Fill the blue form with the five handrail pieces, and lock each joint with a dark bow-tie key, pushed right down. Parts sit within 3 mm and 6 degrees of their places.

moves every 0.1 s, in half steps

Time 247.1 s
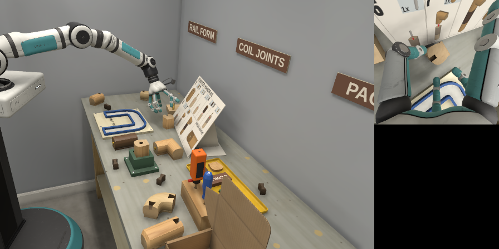C527 R478667606540587470420517443076t500454647i613463629m527537647r473537646l387463629e384569562

hold
R504512493500502500500t500501500m499499500
R512530486t500505499i499500501m497497499r502497500l502500502
R517544482500502500500t500501500i499500500m499499500r501499500l501500500
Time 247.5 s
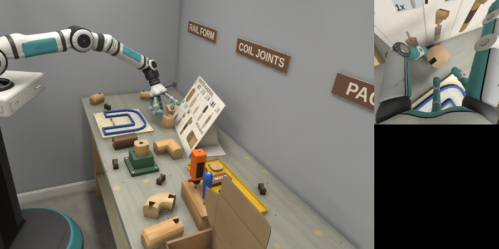C527 R480671604539587469419517443072t500457646i613463629m526536646r473536646l387463629e385573562

R520546480502502500500t500502500m499498500r501498500
R517540482t500499500i501500499m501500500r501500500
R512528486500502500500i504499496l496499496
R504514491t500499500i504499496l496499496
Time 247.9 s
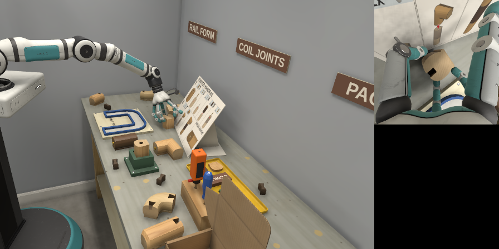C527 R484680601538587469418516445072t500456646i610464631m526535646r474536646l390464632e388583560

Ri504499496
Ri502499498l496499496
Rl496499496
Ri503499497
hold
Rt500503500i502500498m498498500r501497500l497499497
Rt500504500m497497500r502496500
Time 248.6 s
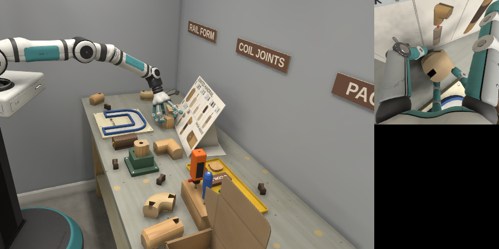C527 R484680601538587469418516445071t500456646i611464631m526535646r475535646l390464632e388584560

Rt500504500m497497500r502496500
Rt500504500m497497500r503497500
Rt500504500i503499497m497497500r503497500
Rt500504500m498496500r503497500
